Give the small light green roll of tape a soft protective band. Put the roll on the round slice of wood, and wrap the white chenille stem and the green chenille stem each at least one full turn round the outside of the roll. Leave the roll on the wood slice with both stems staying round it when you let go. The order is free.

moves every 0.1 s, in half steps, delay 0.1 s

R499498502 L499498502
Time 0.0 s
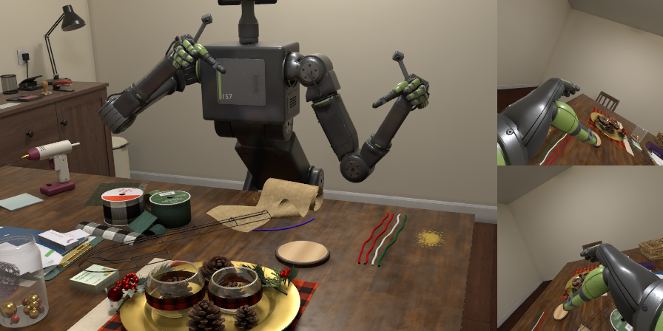C517 R472546630562537430445457429096t515488623i521606624m504606625r487607622l472604602e398590687 L586571620423524441452539579096t515512623i521394624m504394625r487393622l472396602e577635688

hold
Li501500500r500511501l500502501
Li502500500m501500500r500542494l502524507
Lm502500500r502564467l506554496
Li502500500r503552448l507561468
Lr502524456l504538454
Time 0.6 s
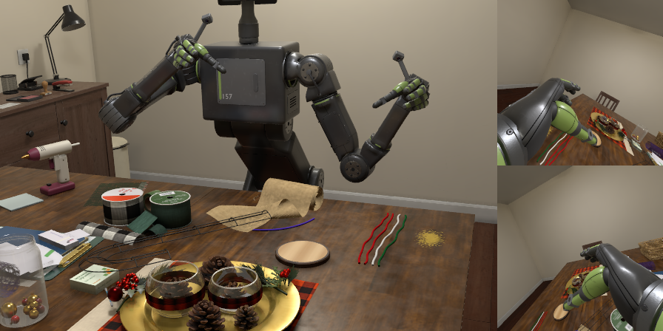C517 R472546630562537430445457429096t515488623i521606624m504606625r487607622l472604602e398590687 L586572621423524441452539579096t515512623i523395624m505394625r488436614l474422609e578635688

Ll502512463
Lr500500495l500500483
Lt500499500i500501500m500501500r500499495l501500494
R491488495494498495500 L480498492497502496500t500488501i500515501m500512500
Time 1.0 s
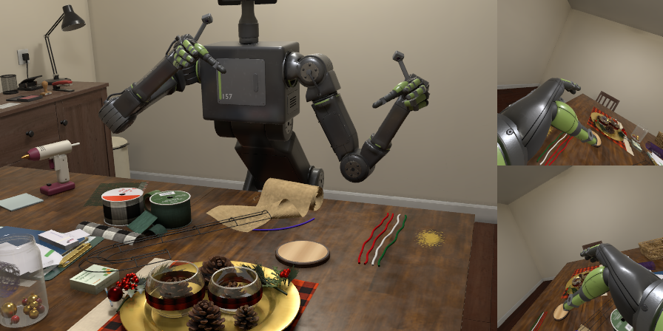C517 R472546630562537430445457429096t515488623i521606624m504606625r487607622l472604602e398590687 L586571621423524441452539579096t515512623i524395624m506394625r490460570l479461562e578635688

R481472484486496488500 L449502476495502488500
R468456474477496484500 L419504460491504482500t500486501i500513500m500512500r500500499
R457444471470494480500 L401506448487504477500t500487500i500511500m500512500
R445438471465494480500 L391508445486506475500t500487500i500512500m500512500
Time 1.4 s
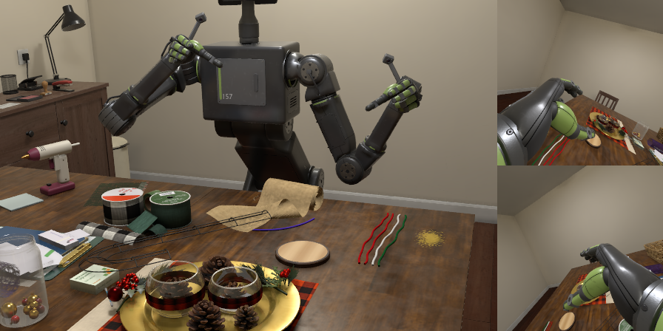C517 R469540626565525429443454432096t515488623i521606624m504606625r487607622l472604602e397593689 L576572616423527442457545578077t515500624i524410625m506406625r490460566l479461559e573637686

R434438475463494481500e487528529 L388508446486506475500t500487500i500512500m500512500e448510479
R426442482461496484500e486528531 L385510456486504475500t500488500i500512500m500512500
R420448490457498487500e490532533 L380516471487504473500t500490500i500505500m500511500e468510513
R412458499455498490500e492536537 L375518484485506472500t500498500i500504500m500505500e500508534
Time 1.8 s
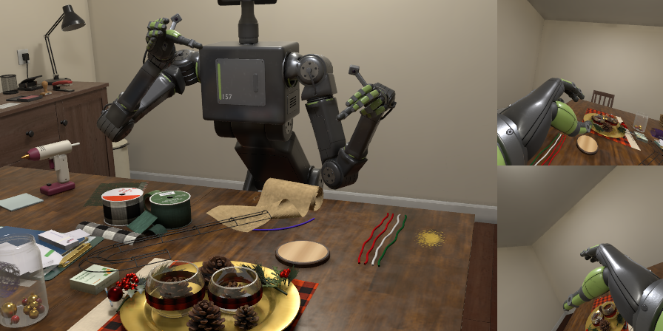C517 R456526620570497429439445443096t515488623i521606624m504606625r487607622l472604602e394599696 L552575604427536442470560574047t515484624i524424625m506421625r490460566l479461559e562639683

R409466509454498497500e495538536 L374522495484506474500t500498500m500504500e513506536
R407480519455498504500 L376524505486506475500i500502500m500501500e498506526
R406496528455500508500 L376526512486506475500t501492499i499505499m500505499r500500498l500499499e492504516
R411514537459500515500 L377528519486506475500t500497500i500502500m500502500r500500499l500499500e494504511
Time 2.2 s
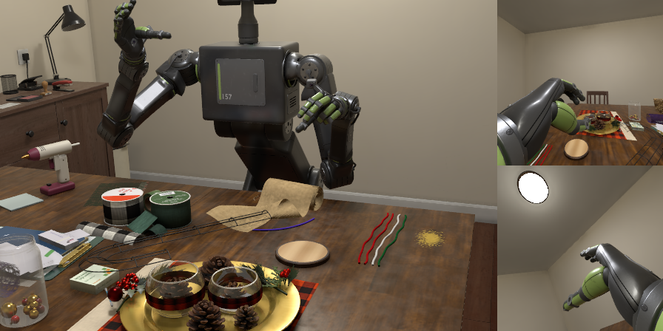C517 R436518622571473435439430463096t515488623i521606624m504606625r487607622l472604602e392606704 L525580602433544440487573568037t515480624i524428625m506428625r490460566l479461559e561640689

R420528546463498519500 L378530527487506473500t500499500i500499500m501500500r501500500e495502506
R430540552466496523500 L382530536489506474500t499502500r500500501l500500501e487502504
R438550554470496527500 L383530543486506475500e490500497
R450560553476494528500 L386532549486506475500t500501500e489502494
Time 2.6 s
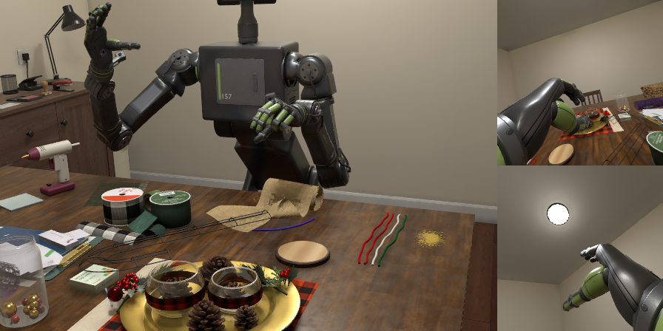C517 R416526632577467446453413487096t515488623i521606624m504606625r487607622l472604602e387611718 L495588609440551438507580559033t515477624i524429625m507429625r490460566l479460559e558641690

R459564553481492528500 L390534555487506473500e487500486
R464568551485492528500 L396534561487506473500e481500485
R469570551487492529500 L400536567485508472500e481498476
R473568551491492527500 L402536571486508475500e482492461
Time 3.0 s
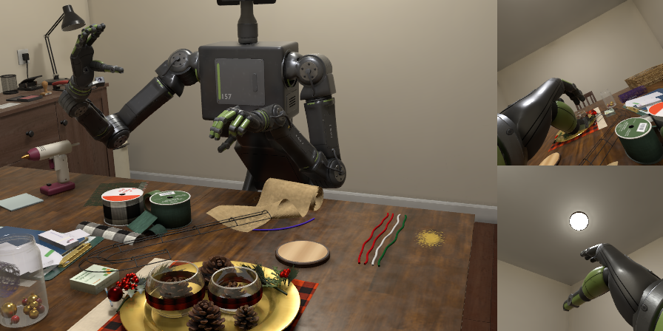C517 R408539642585476452471405496096t515488623i521606624m504606625r487607622l472604602e384611727 L474595619448555435524583551034t515478624i524428625m507428625r490460566l478460560e555641689

R477564549493492526500 L404540572486506475500e474490455
R481558544497490523500 L409550566488506476500e462496482
R486552540499490520500 L418564554489506478500e458504516
R489544535500492518500 L434576536494504486500e475508530
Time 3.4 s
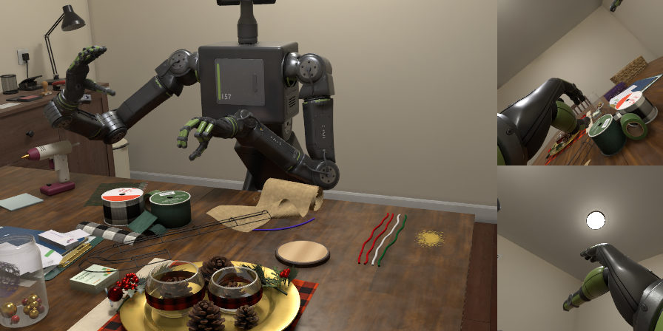C517 R402554653590490458489401500096t515488623i521606624m504606625r487607622l472604602e381610736 L453605634456557431542581541035t515478624i524428625m507428625r490460566l478460560e548640683

R492536528500494513500 L458584512498502495500e494508529
R497522519500496509500 L475578496
L484566492
L489542494
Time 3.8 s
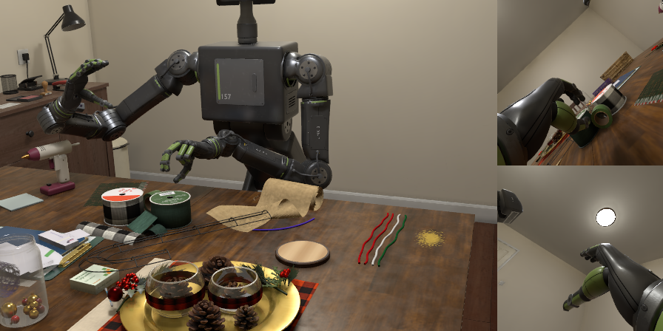C517 R399563659593499462499400500096t515488623i521606624m504606625r487607622l472604602e379609740 L442622638459558430548580537035t515478624i524428625m507428625r490460566l478460560e545642689

L496516498
hold
hold
hold
hold
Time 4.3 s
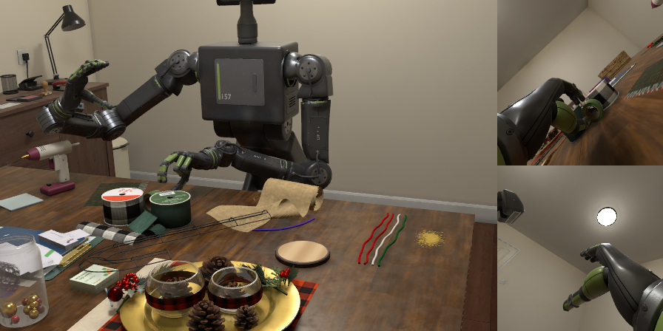C517 R399563660593500462499400500096t515488623i521606624m504606625r487607622l472604602e379609740 L440628637458558430548580538035t515478624i524428625m507428625r490460566l478460560e545642690

L504498500
R504496500 L504496500
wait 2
L501498498
L494500490
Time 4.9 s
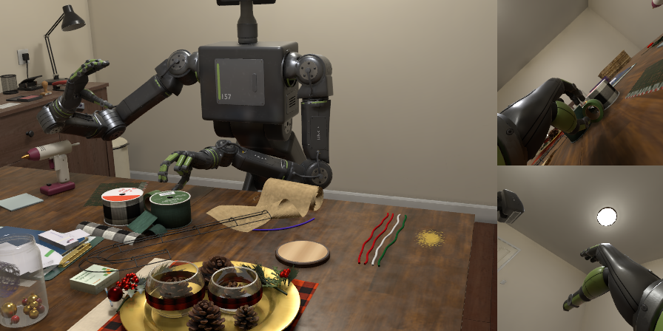C517 R400563659593500462499400500096t515488623i521606624m504606625r487607622l472604602e379609740 L441628637458558430548580538035t515478624i524428625m507428625r490460566l478460560e546642690

L484502478
L477504470
L475504466
L476502467
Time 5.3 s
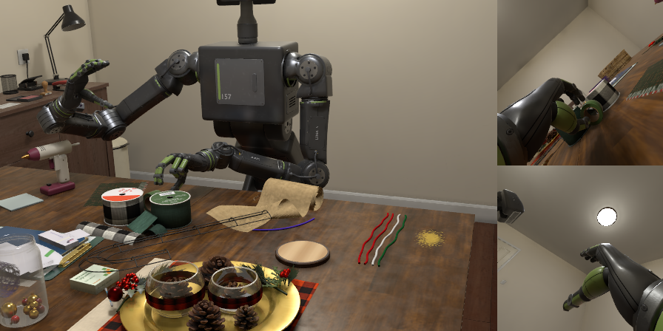C517 R400563659593499462499400500096t515488623i521606624m504606625r487607622l472604602e379609740 L437629632458558430548579538035t515478624i524428625m507428625r490460566l478460560e541641687

L479500471e480490474
L483498476e482492477
L488498480
L494498490
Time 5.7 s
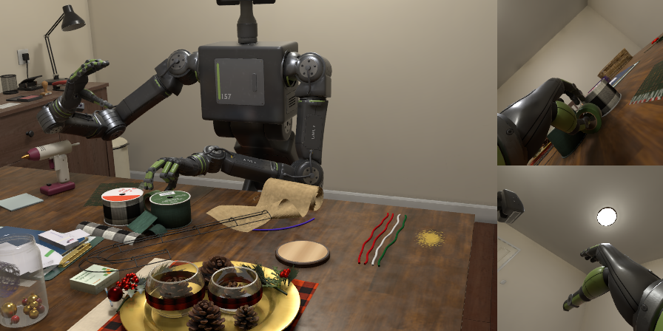C517 R400563659593500462499400500096t515488623i521606624m504606625r487607622l472604602e379609740 L432629626458558430548580537035t515478624i524428625m507428625r490460566l478460560e537640683

hold
hold
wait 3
L502500501
hold
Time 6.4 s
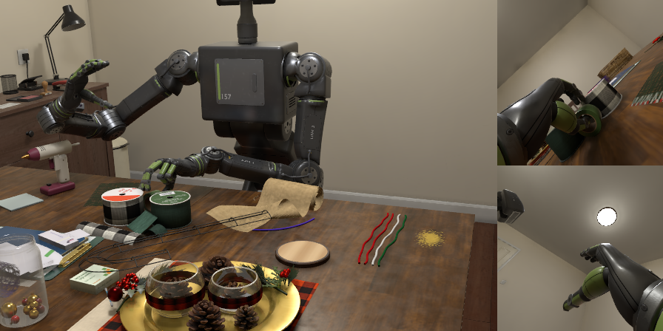C517 R400563659593500462499400500096t515488623i521606624m504606625r487607622l472604602e379609740 L431629625458558430548579537035t515478624i524428625m507428625r490460566l478460560e536640682

L501498503
hold
hold
Lt500495500i500505500m500505500
hold
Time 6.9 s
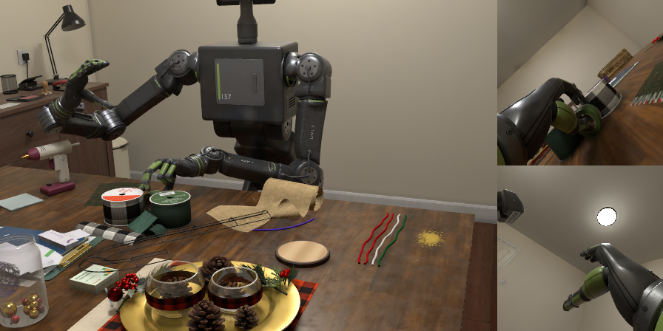C517 R400563659593499462499400500096t515488623i521606624m504606625r487607622l472604602e379609740 L431629625458558430548579537035t515478624i524428625m507428625r490460566l478460560e536640683

Li500505500m500505500
Lt500496500i500505500m500505500
Lt500496500i500505500m500505500
Li500505500m500505500
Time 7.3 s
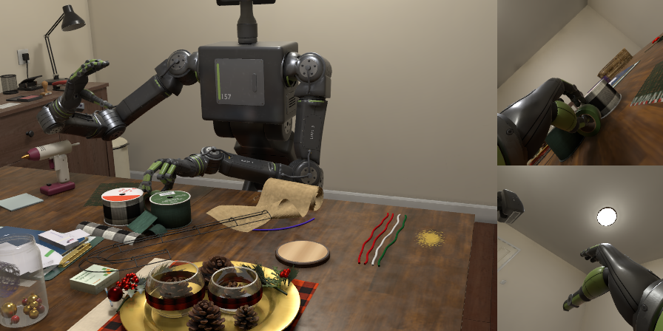C517 R400563659593499462499400500096t515488623i521606624m504606625r487607622l472604602e379609740 L431629625458558430548579537023t515473624i524434625m507434625r490460566l478460560e536640683

Lt500496500i500505500m500505500
Lt500501500i500505500m499500500
Li500505500
Lt500497499i500501499m500504498
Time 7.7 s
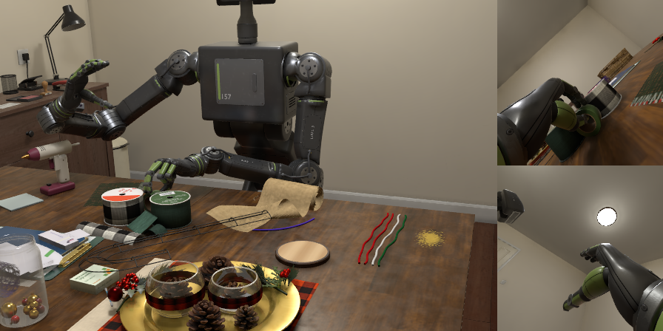C517 R400563659593500462499400500096t515488623i521606624m504606625r487607622l472604602e379609740 L431629625458558430548580537017t515470625i524440626m507437626r490460566l478460560e536640683

Lt500491498i499503498m500506498r500500498l500500498
Lr500500497l501500497
Lt501491498i499504499m500507498
Lt501493498i499505498m500507497r500500497l501499497
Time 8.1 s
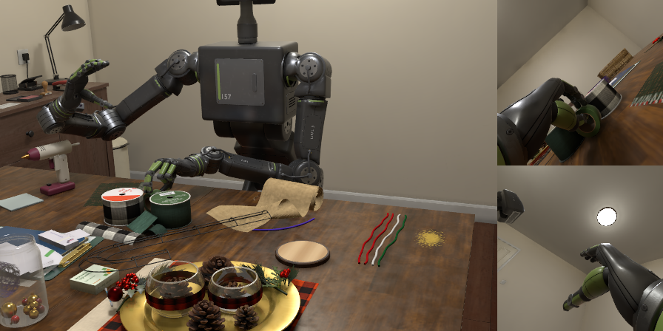C517 R400563659593499462499400500096t515488623i521606624m504606625r487607622l472604602e379609740 L431629625458558430548580537012t515467624i524441625m506438625r490460564l478460558e536640683

Lt501493498i499506498m499508497r500500497
Lt501492498i499507498m499508497l500500498
Lr500500497l500500498
L504496502l500500498
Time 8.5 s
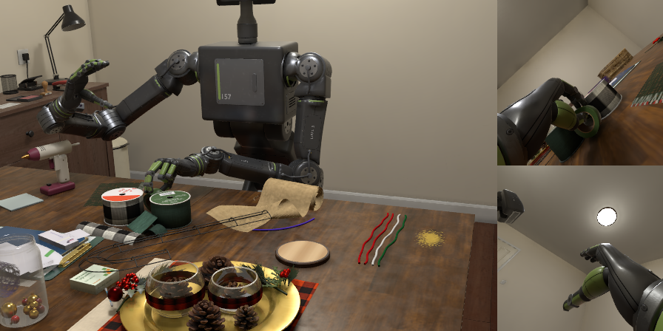C517 R400563659593499462499400500096t515488623i521606624m504606625r487607622l472604602e379609740 L431629625458558430548580537009t515465623i523442624m506440625r490460561l479460555e536640683

L512472511m500508496r500499497l500499498
L521442516t501491497i499506498m500507497l500499498
L529412509t500490497i499506498m500505498r500499498l500499498
L539396495r500499498e502484454
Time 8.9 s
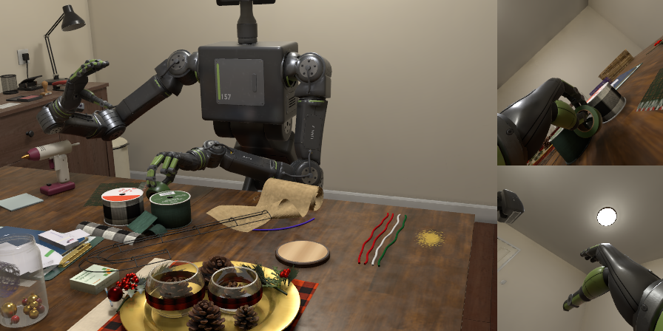C517 R400563659593499462499400500096t515488623i521606624m504606625r487607622l472604602e379609740 L433623627458558430548580538006t516464623i524444625m506444624r490459558l478459553e537640682

L546392481503500499500e501476437
L552398469505500498500r499499499e507462418
L564420447513498496500e523442395
L572444427523496491500e536440401
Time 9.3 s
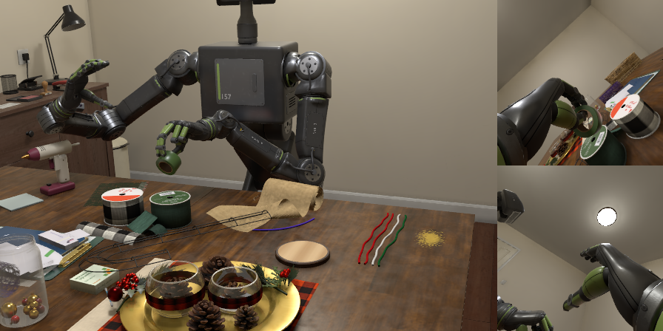C517 R400563659593499462499400500096t515488623i521606624m504606625r487607622l472604602e379609740 L442601623459560431548578539006t515464623i524444625m506444624r490458556l478458551e538634669

L577468414528494490500e537446425
L576486411531494489500
L577494409531492489500
L578496407531492489500
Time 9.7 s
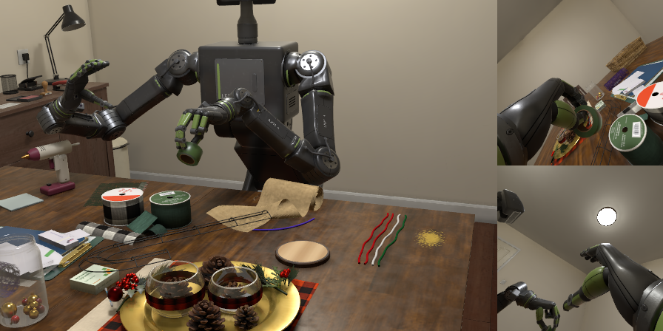C517 R400563659593500462499400500096t515488623i521606624m504606625r487607622l472604602e379609740 L459594605467575443552565556006t515464623i524444625m506444624r490458556l478458551e547622651

L578500410531494489500
L580506411531494489500
L583516415531494489500
L584524417530494491500
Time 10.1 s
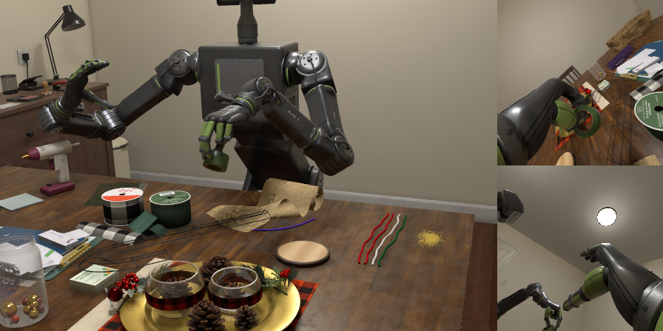C517 R400563659593500462499400500096t515488623i521606624m504606625r487607622l472604602e379609740 L476596585477589461553545572006t515464623i524444625m506444624r490458556l478458551e555613643

L585528420528492490500
L584532422528492490500
L584534422528494490500
L584536422526494489500
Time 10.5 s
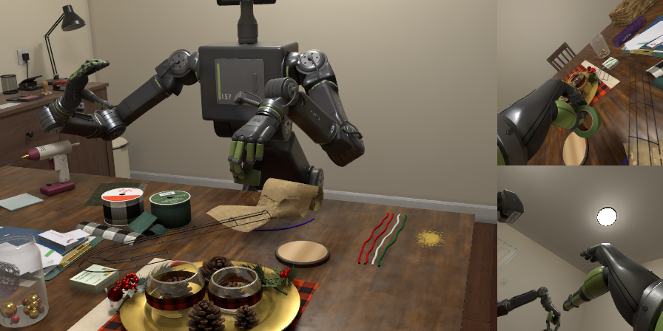C517 R400563659593500462499400500096t515488623i521606624m504606625r487607622l472604602e379609740 L495602568486597481552524582006t515464623i524444625m506443624r490458556l478458551e560605638

L582538425523494490500
L575544431523494491500
L560556446514496494500
L543566461506498497500
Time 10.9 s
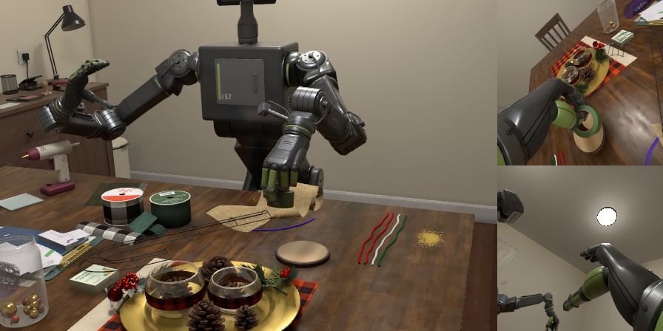C517 R400563659593500462500400500096t515488623i521606624m504606625r487607622l472604602e379609740 L514613550494600502549501587006t515464623i524444625m506443624r490458556l478458551e559594633

L529564475
L519550485
L510530494
hold
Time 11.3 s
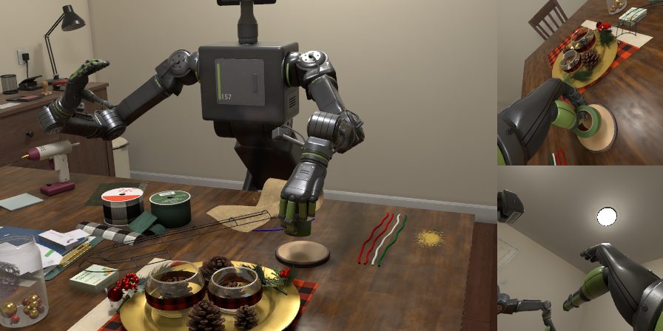C517 R400563659593500462500400500096t515488623i521606624m504606625r487607622l472604602e379609740 L520626545495600504548499587006t515464623i524444625m506443624r490458556l478458551e558596633

L502498501500498500500
hold
L501496503
hold
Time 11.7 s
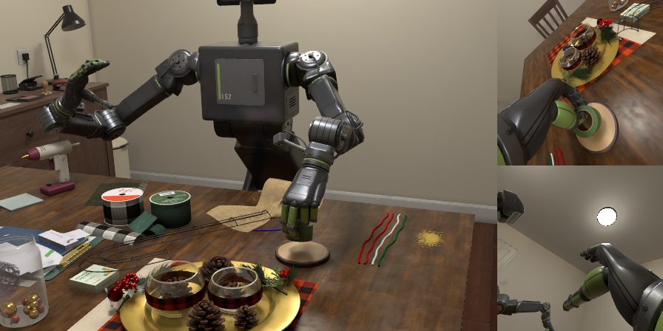C517 R400563659593500462500400500096t515488623i521606624m504606625r487607622l472604602e379609740 L520626545495600504548499588006t515464623i524444625m506443624r490458556l478458551e558595633

L502500501
L504508502
L506516501
L509522500
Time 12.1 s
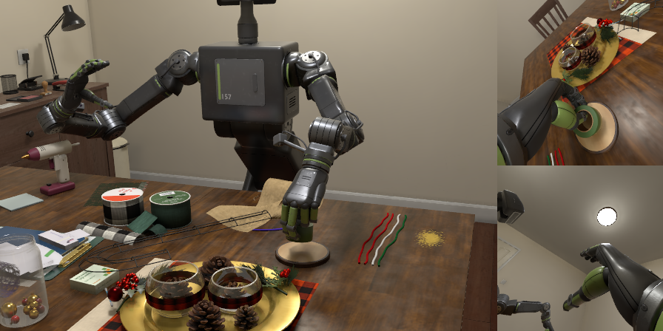C517 R400563659593500462500400500096t515488623i521606624m504606625r487607622l472604602e379609740 L520627545495600504548499588006t515464623i524444625m506443624r490458556l478458551e558596633

L509522500
L506520501
L505516503
L504508502
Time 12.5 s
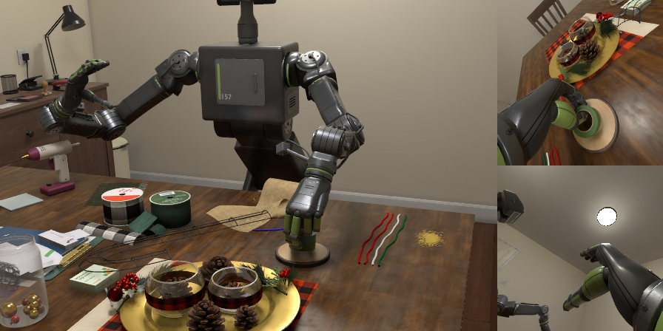C517 R400563659593500462500400500096t515488623i521606624m504606625r487607622l472604602e379609740 L522633545495600504548499588006t515464623i524444625m506443624r490458556l478458551e559598634

L502500501
hold
hold
hold
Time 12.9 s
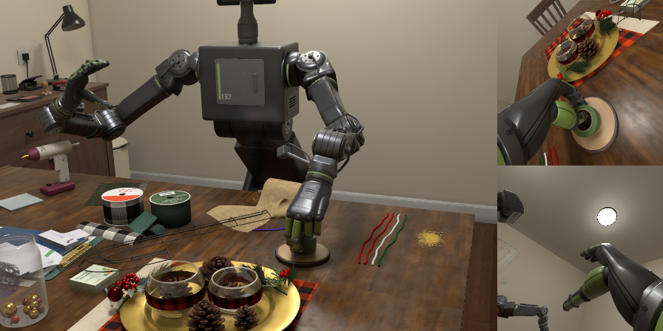C517 R400563659593500462500400500096t515488623i521606624m504606625r487607622l472604602e379609740 L522634545495600504548499588005t515464623i524444625m506443624r490458556l478458551e559598634

hold
Lt500495498i499503499m500503499
Lt501500500i500501500m500501500
Lt500502500i500498500m500498500
Lt500504500i500496500m500496500
Lt500506500i500492500m500492500r500501502l500501501
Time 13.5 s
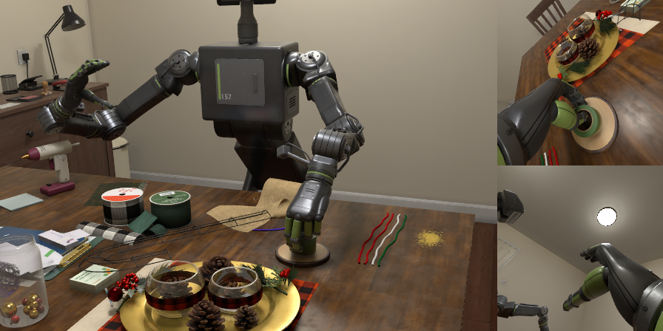C517 R400563659593500462500400500096t515488623i521606624m504606625r487607622l472604602e379609740 L522634545495600504548499588008t516465624i524443625m506443625r490458556l478458551e559598634

Lr501503503l500501504
Lt500504501r500501506l500501503
Ll501501505
Lr500501503l501501504
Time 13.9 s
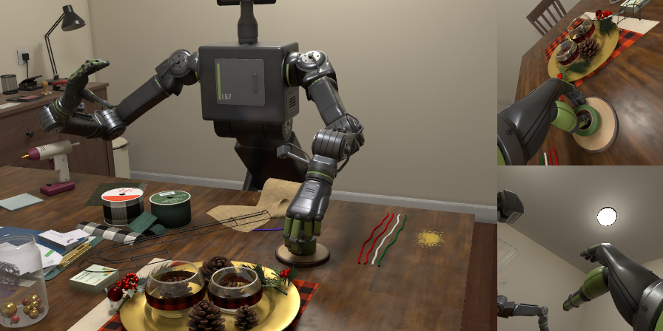C517 R400563659593500462500400500096t515488623i521606624m504606625r487607622l472604602e379609740 L522634545495600504548499588021t515471624i524435625m506435625r490460559l478460554e559598634

Lr500500502l500500503
Lr500500502l500500502
Lr500500502
L501486503r500500502
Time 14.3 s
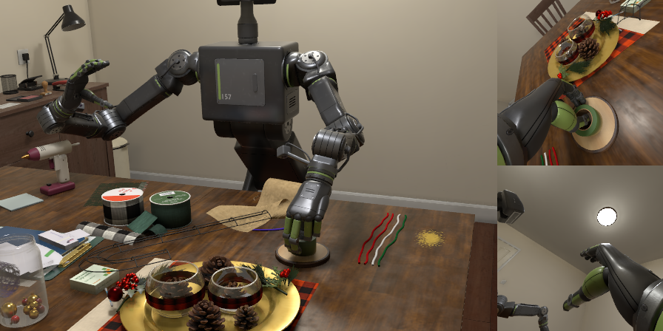C517 R400563659593500462500400500096t515488623i521606624m504606625r487607622l472604602e379609740 L522634545495600504548499588023t515472624i524435625m506435625r490460564l478460558e559598634

L501466503r500500502
L502446505l501501501
L505434512
L508434520
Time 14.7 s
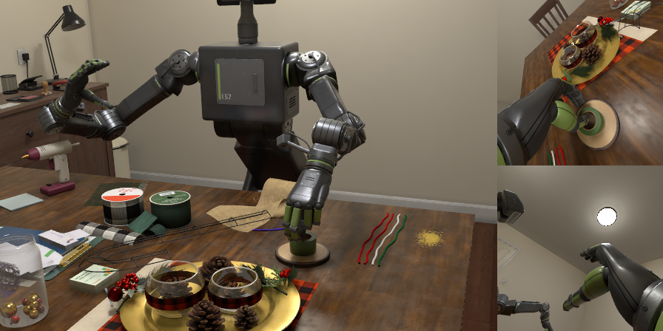C517 R400563659593500462500400500096t515488623i521606624m504606625r487607622l472604602e379609740 L522626545495600503548499588023t515472624i524435625m506435625r490460566l479461559e560596634

L511438526
L513450527
L510458523
L508472515
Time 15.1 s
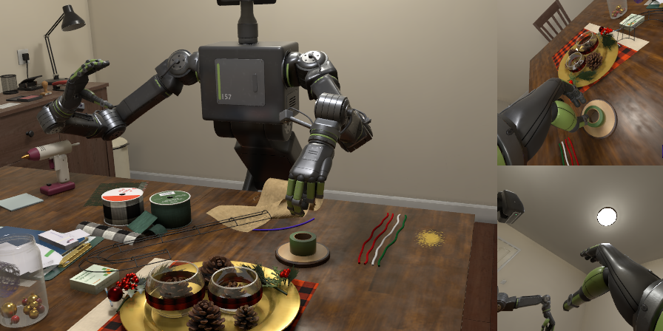C517 R400563659593500462500400500096t515488623i521606624m504606625r487607622l472604602e379609740 L524614550495600503547499588023t515472624i524435625m506435625r490460566l479461560e564595634

L503486508
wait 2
L502498501
Lt500501500i500497501
Lt500509502i499488503m499507496
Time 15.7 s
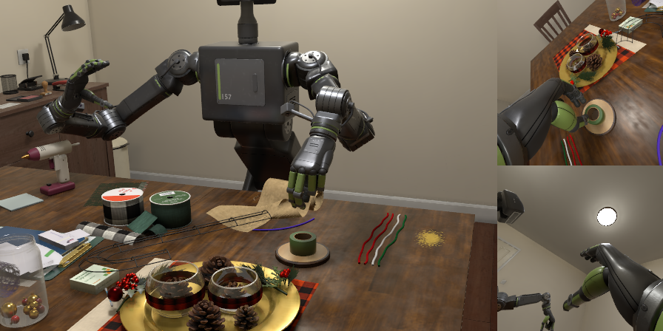C517 R400563659593500462500400500096t515488623i521606624m504606625r487607622l472604602e379609740 L525611552495600504548499588023t515472624i524435625m506435625r490460566l479461560e565594634

Lt499524502i496474502m499520477
Lt500532500i493467499m500522459
Lt500530497i494473496m501512462
Lt501519496i495485496m501501475
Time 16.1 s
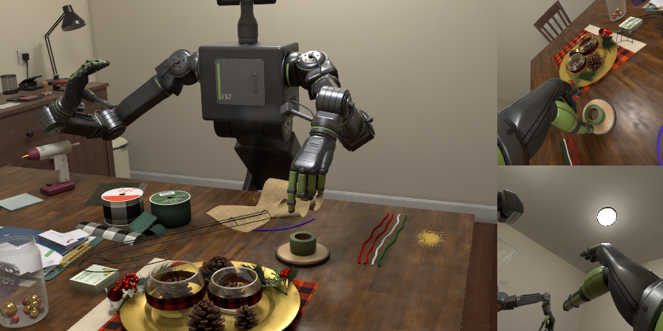C517 R400563659593500462500400500096t515488623i521606624m504606625r487607622l472604602e379609740 L525611552495600504548499588053t515498626i519404627m506457593r490460566l479461560e565594634

Lm500500489
Lt500504499m500501494
Lm500501497
hold
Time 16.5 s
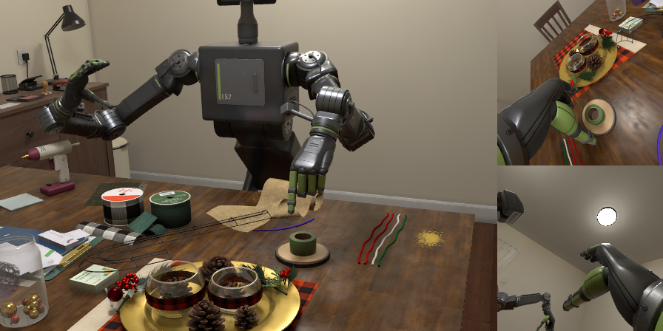C517 R400563659593500462500400500096t515488623i521606624m504606625r487607622l472604602e379609740 L525611552495600504548499588071t515512623i515396624m506457575r490460566l479461560e565594634

hold
L503498504498502499500t500499500i500501500
L517498515496512498500t500488501i500512501
L536498530492522498500t500485502i500512501
L552498543488532496500t500486498i500510499
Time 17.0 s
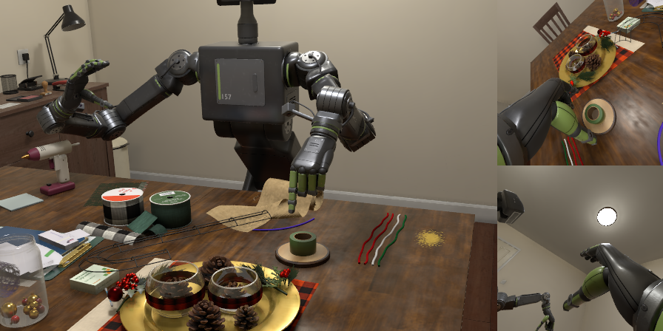C517 R400563659593500462499400500096t515488623i521606624m504606625r487607622l472604602e379609740 L526611553496600503551500586066t515509624i515400626m506457574r490460566l479461560e567595635

L562500550485540494500t500488493i500509490e574514539
L567500553484544496500t500488485i500512483
L571500558484544496500t501490485i501511484
L571500559484546496500t501489489i501510491
